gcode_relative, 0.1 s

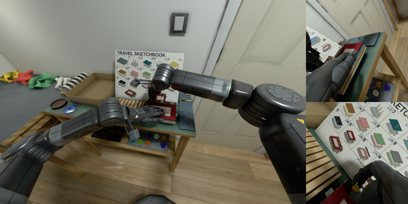R 602 43 878, -1 5 -100, 97 25 0, 11, tips 14 34 124, 24 59 125, 6 60 125, -9 40 60, -21 40 54. L 454 55 832, 9 -8 -99, -67 73 -12, 30, tips 56 -104 75, 27 -143 97, 4 -153 102, -18 -145 98, -40 -123 85. Base. Head 4 33. Camera 171 7 1258, 73 6 -68, 7 -100 -1

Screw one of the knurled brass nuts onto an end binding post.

T1 G91 G1 X0.1 Y0.3 Z0.0 A-0.1 B0.5 C-11.6 S0.0
T2 G91 G1 X0.0 Y0.4 Z-0.1 A0.0 B0.0 C0.0 S14.7
